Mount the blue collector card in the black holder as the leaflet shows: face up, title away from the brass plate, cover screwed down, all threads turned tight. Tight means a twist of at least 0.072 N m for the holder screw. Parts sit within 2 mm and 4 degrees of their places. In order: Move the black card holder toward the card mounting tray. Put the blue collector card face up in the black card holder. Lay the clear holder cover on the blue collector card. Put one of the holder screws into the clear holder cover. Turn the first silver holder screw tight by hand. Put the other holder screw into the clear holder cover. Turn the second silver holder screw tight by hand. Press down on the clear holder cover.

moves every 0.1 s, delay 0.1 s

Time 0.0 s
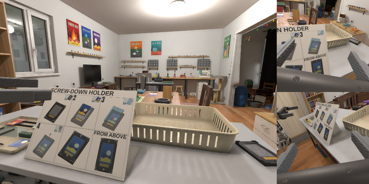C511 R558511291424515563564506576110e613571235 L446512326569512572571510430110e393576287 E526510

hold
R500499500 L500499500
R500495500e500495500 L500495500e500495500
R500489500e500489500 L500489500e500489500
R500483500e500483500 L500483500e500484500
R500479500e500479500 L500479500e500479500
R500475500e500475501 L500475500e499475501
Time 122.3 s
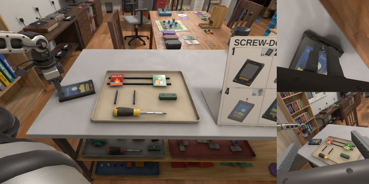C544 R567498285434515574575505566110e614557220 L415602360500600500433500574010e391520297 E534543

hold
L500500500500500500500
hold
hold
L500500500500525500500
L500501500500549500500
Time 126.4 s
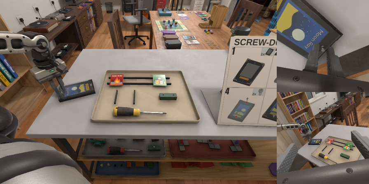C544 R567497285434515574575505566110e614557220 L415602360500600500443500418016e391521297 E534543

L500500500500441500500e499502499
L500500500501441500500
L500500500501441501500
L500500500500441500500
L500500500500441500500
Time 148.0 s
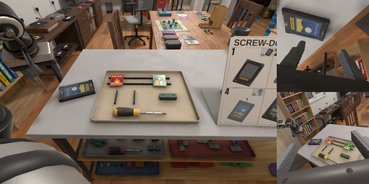C544 R567498285434515574575505566110e614557220 L420572347486592536408501461070e385508270 E534543

done
